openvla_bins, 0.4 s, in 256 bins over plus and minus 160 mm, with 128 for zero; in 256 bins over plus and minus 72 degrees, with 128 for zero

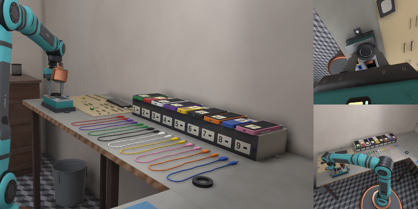R -522 -65 1640, -5 98 20, 85 -6 53, 50. Camera 360, 5 -98 -20

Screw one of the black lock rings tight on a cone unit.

128 128 128 128 132 129 106
